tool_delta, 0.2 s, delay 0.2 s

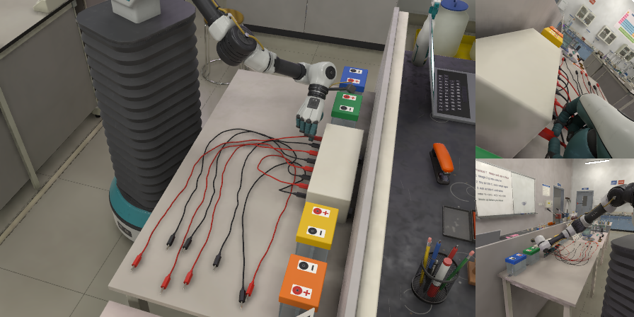R 242 978 1164, -7 97 -25, -37 -26 -89, 0, tips 18 38 106, 20 53 108, 7 45 63, -10 43 56, -22 42 51. Base. Camera 1019, 0 67 74, 100 0 0

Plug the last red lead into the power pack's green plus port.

R501500498500500500501t500498500i500503498m500498507r500499504l501498504 B500500500
